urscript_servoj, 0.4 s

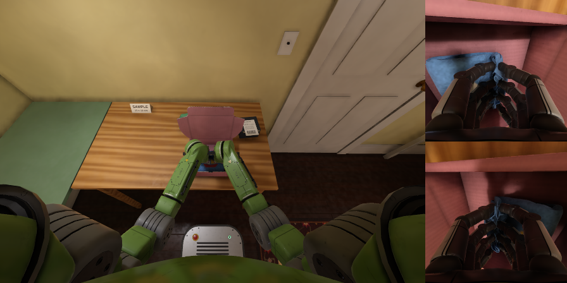R joints -23 -15 44 61 153 79 0, 525 -31 32, 39 8 -92, -92 0 -39, 2, tips 19 -6 146, 18 12 146, -18 6 148, -18 -7 145. L joints -21 -14 40 67 20 -80 -137, 525 44 32, 39 -9 -91, 92 0 40, 1, tips 18 9 145, 18 -8 146, -18 -5 147, -18 9 146. Torso joints 803. Base. Head 0 57. Camera 102 0 836, 54 0 -84, 0 -100 0
servoj([-0.3973, -0.2656, 0.7763, 1.0651, 2.6683, 1.3845, 0.0042]) # right
rq_move(250) # right
set_thumb([0.019, -0.006, 0.146]) # right
set_index([0.018, 0.012, 0.146]) # right
set_middle([-0.018, 0.006, 0.148]) # right
set_ring([-0.018, -0.007, 0.145]) # right
servoj([-0.3603, -0.2510, 0.6907, 1.1625, 0.3448, -1.4048, -2.3899]) # left
rq_move(252) # left
set_thumb([0.018, 0.009, 0.145]) # left
set_index([0.018, -0.008, 0.146]) # left
set_middle([-0.018, -0.005, 0.147]) # left
set_ring([-0.018, 0.009, 0.146]) # left
set_torso([0.803])
set_base([0.000, 0.000, 0.0000])
set_head([0.0003, 0.9985])

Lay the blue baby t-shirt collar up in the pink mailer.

servoj([-0.4058, -0.2939, 0.7760, 1.0900, 2.6658, 1.3651, 0.0219]) # right
rq_move(255) # right
set_thumb([0.019, 0.022, 0.128]) # right
set_index([0.018, -0.027, 0.120]) # right
set_middle([-0.018, -0.035, 0.117]) # right
set_ring([-0.018, 0.029, 0.120]) # right
servoj([-0.3715, -0.2732, 0.6870, 1.1806, 0.3201, -1.3841, -2.3838]) # left
rq_move(255) # left
set_thumb([0.019, -0.016, 0.130]) # left
set_index([0.018, 0.030, 0.119]) # left
set_middle([-0.018, 0.034, 0.116]) # left
set_ring([-0.018, -0.031, 0.119]) # left
set_base([0.000, 0.000, 0.0001])
set_head([0.0016, 0.9984])
